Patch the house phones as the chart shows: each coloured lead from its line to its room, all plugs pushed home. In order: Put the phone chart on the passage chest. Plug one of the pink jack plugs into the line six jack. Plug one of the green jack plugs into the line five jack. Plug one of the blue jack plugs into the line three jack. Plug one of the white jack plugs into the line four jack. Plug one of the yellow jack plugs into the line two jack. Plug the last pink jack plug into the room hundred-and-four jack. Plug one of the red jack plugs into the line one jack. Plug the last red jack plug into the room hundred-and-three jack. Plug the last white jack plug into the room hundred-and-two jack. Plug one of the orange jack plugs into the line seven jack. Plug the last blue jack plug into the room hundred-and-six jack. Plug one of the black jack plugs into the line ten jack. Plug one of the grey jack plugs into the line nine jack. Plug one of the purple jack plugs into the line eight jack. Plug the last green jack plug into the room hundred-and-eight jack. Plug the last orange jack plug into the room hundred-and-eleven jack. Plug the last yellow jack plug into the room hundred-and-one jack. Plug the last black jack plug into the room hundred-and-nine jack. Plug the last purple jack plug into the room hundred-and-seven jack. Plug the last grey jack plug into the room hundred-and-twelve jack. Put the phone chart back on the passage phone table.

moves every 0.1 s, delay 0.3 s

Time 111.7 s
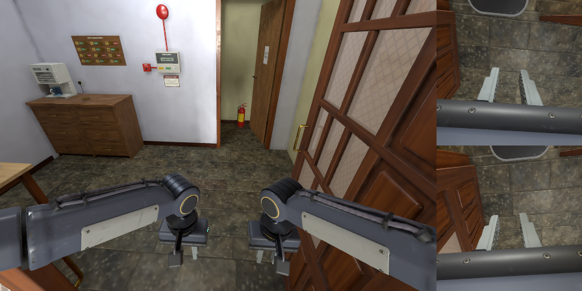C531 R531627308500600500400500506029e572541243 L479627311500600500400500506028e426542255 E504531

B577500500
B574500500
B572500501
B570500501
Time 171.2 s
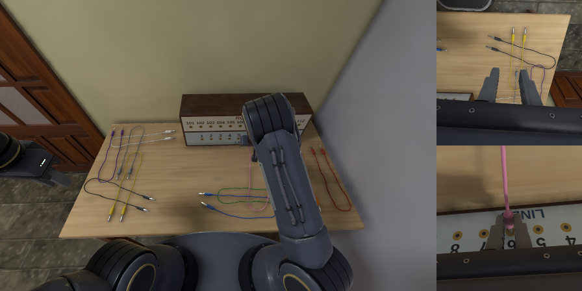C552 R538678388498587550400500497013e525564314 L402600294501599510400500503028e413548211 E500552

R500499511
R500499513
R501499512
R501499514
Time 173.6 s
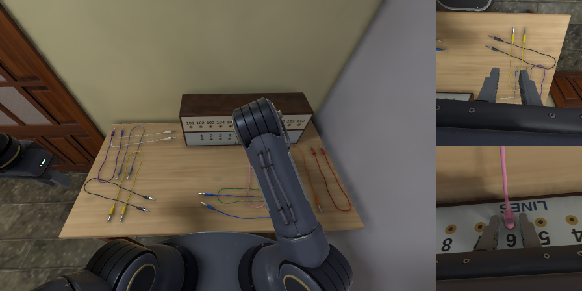C552 R538677394498587550400500497029e520569315 L402600294501599510400500503028e413548211 E500552

R502476484 L529509506501509500500
R505468476499500500500 L546515509502514500500
R511469471498500500500e503471475 L555519512502516500500
R519466463496499500500e508467471 L562522514502518500500
R528464455495499499500 L565523515502519499500
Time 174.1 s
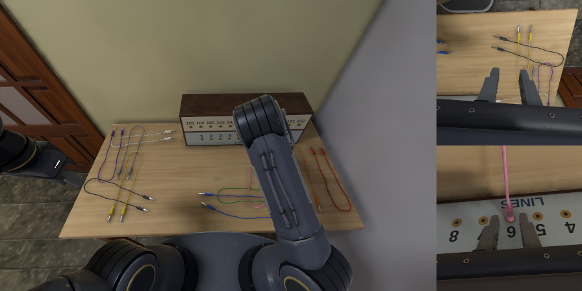C552 R539671390498587550400500497029e520564312 L409602296501599511401500512028e412548211 E500552

R532463449493499499500 L565522514502520499500
R533463447493499500500 L564522513502520498500
R534462447493499500500 L565522514502520498500
R534462446493499500500 L566523514502520498500
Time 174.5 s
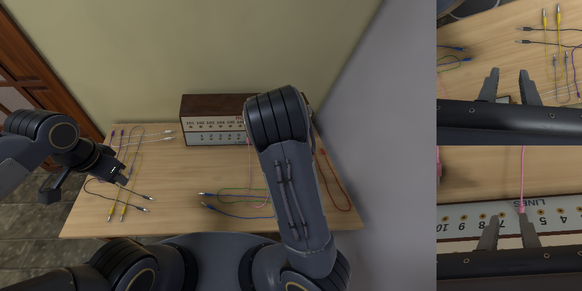C552 R547657374498589545400500496029e523551300 L434612303505599513407500537028e410545219 E500552

R534462446492499499500e508479457 L565523514502520498500
R534462446492499499500 L565522514502520498500
R534462446492499499500 L565522514502519498500
R534463447492499499500e490495470 L564522514502519498500
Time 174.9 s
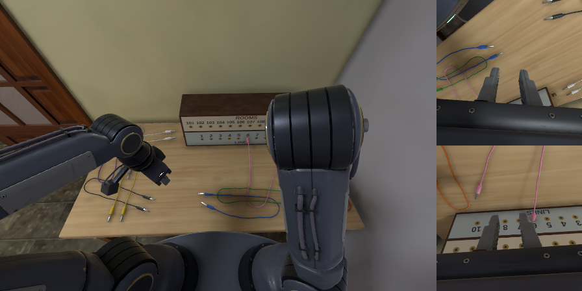C552 R562640350497593536400500494029e528537278 L463623310510599512423500564028e416536242 E500552

R534462446492499499500e481501480 L565523514502520497500
R534461447493499499500e478505490 L565522515501520497500
R533461447493499499500e480507501 L564522515501520498500
R533462447492499499500e483508512 L564522514502519498500
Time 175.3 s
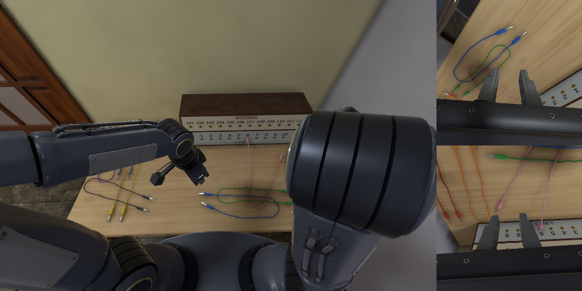C552 R576624328498597526400500492029e526533265 L490632316515598510444500583028e432532265 E500552

R532462448492499499500e488510525 L564522514502519497500
R530464451493499499500e496509529 L563522514501519497500
R525470459494499499500e502507526 L564523515501520497500
R518478470496499499500e505504521 L564523514501520497500
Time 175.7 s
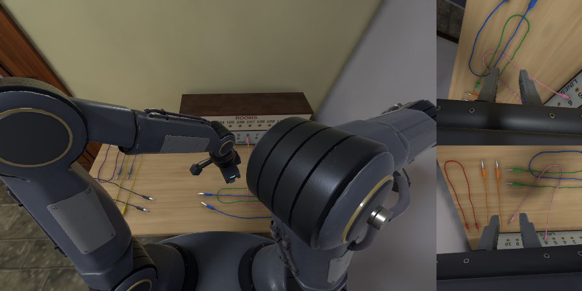C552 R589609307498599517400499491029e519536268 L516641322520598507468500595028e451536284 E500552

R509488484e503503513 L562521513501519497500
R503495493 L559521513500518498500
R500499498499500500500 L546517511500514498500
L532511508501510498500
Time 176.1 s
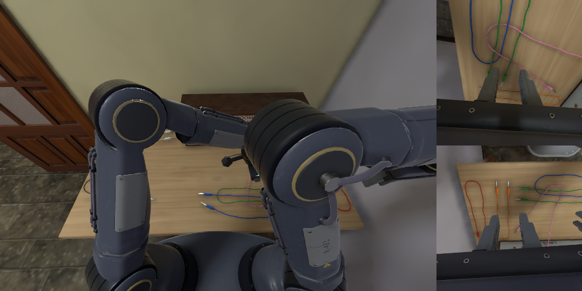C552 R597600295499599512401500490029e520538276 L541651327524597501495500600028e469548300 E500552

L517505504501506498500
hold
hold
L499499500
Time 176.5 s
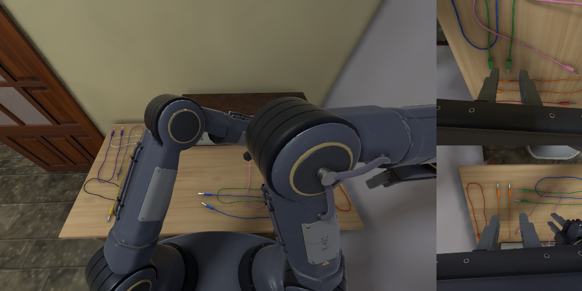C552 R597600295499599511401500490029e520538276 L556656330525597497511500599028e478558306 E500552

hold
R499499499
R498499499 L498499499
R497498499
L498499500
R498499498
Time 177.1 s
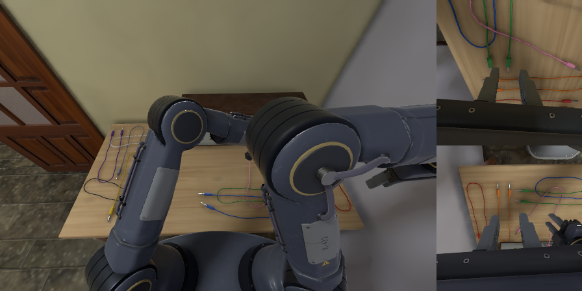C552 R597600295499599511401500490029e520538276 L556656331526597497512500599028e479559306 E500552

hold
hold
L510510497500500496500
L521522496499499492500
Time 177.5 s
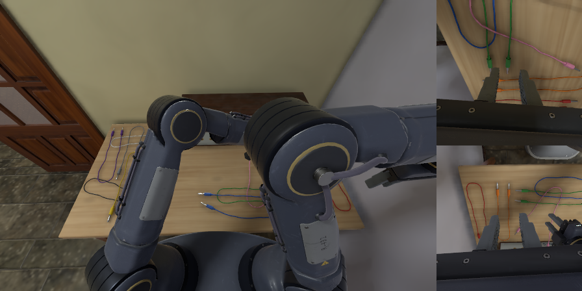C552 R596600295499599511401500490029e520539276 L556656331526597497511500599028e479559307 E500552

L530533496499499489500
L535537496499499487500
L535541496499499487500
L532541496499499487500
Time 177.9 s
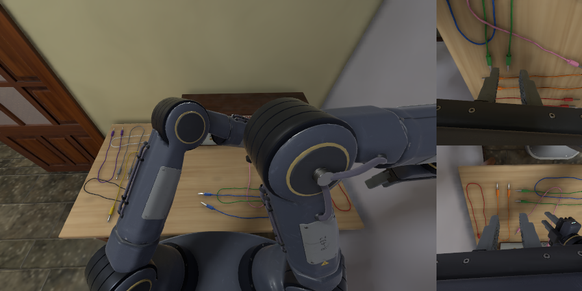C552 R596600295499599511401500490029e520539276 L560661331531595496511500599028e481562309 E500552

L520537498
L507532498500500496500
R499499499 L500527499
L499523499
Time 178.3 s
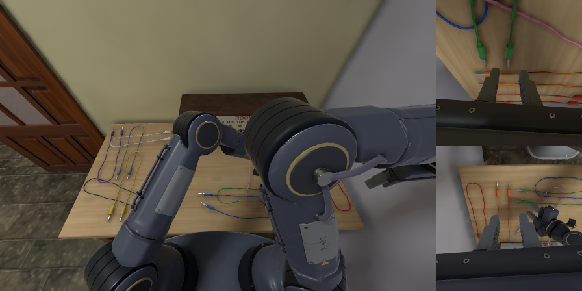C552 R596600295499599511401500490029e520539276 L574677329547588495510500600028e487577315 E500552

L499513500
hold
hold
L499499499500500500471
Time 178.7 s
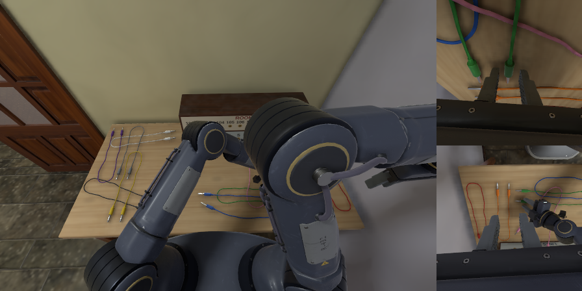C552 R596600295499599511401500490029e520539276 L576689329550587495510500599028e490587318 E500552

hold
hold
hold
hold
hold
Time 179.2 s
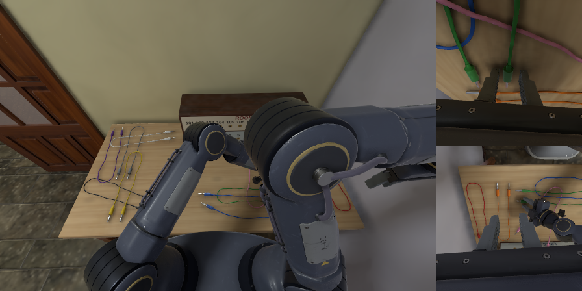C552 R596600295499599511401500490029e520539276 L576691329550587495510500600023e490588318 E500552

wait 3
Le497503503
Le493507507
Le490510509
Le490511509
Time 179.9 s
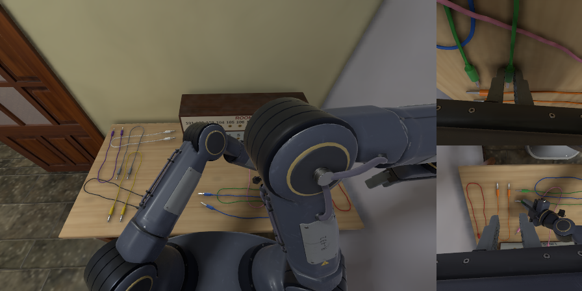C552 R596600295499599511401500490029e520539276 L576691329550587495510500600012e490588319 E500552

L499499499e489511509
L499489498e490502506
L499476499500499500500e491489501
L496465503500496500500
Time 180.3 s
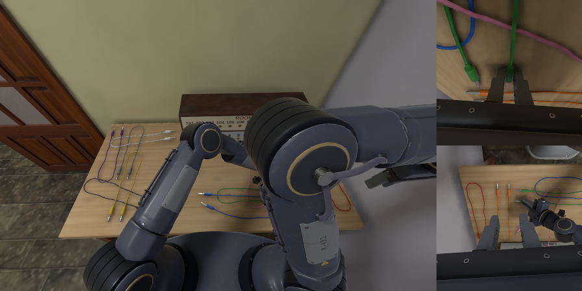C552 R596600295499599511401500490029e520539276 L576691329550587495510500600012e486592322 E500552

L492461507500491500500
L482469517500482500500
L472481526500472500500
L465491532500465500500
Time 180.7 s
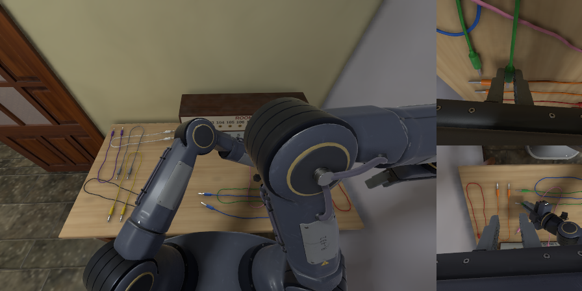C552 R596600295499599511401500490029e520539276 L576683330550587496508500600012e483587322 E500552

L462493535500463500500
L462494535500463500500
L461494536501462501500
L461494534501462501500
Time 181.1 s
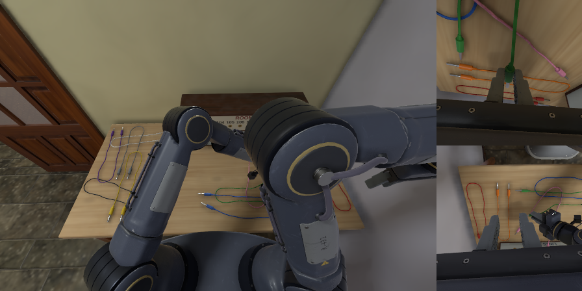C552 R597600295499599511401500490029e520539276 L564673341547587517466500594012e484567311 E500552

L460493534501462500500
L459494533500462500500
L460495532500463501500
L461496531500464501500
